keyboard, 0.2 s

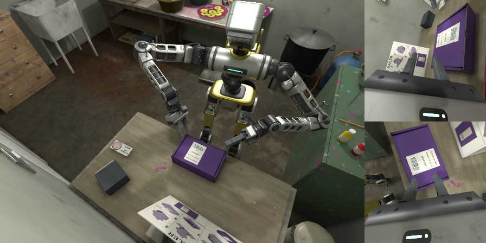R -27 786 519, 31 80 -51, -61 -24 -75, 40. L 175 757 432, -90 31 -29, 20 91 35, 40. Base. Camera 969, -4 80 60, 100 5 0

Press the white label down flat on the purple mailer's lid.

R> a20 r18 w11
